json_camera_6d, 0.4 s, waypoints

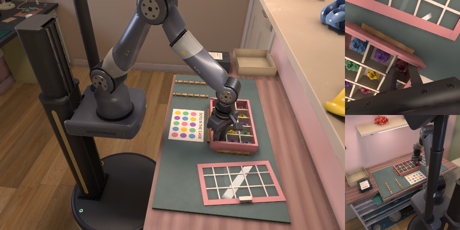R 178 89 941, -1 75 66, -78 41 -47, 27. Base. Camera 734, 0 -75 -66
{"arm": {"position": [0.178, 0.089, 0.941], "rotation": [0.624, 0.520, -0.584, -0.782, 0.408, -0.472], "gripper": 0.027}, "base": [0.000, 0.000, 0.000]}

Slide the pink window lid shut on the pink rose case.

{"arm": {"position": [0.182, 0.069, 0.909], "rotation": [0.660, 0.498, -0.562, -0.751, 0.433, -0.499], "gripper": 0.027}, "base": [0.000, 0.000, 0.000]}
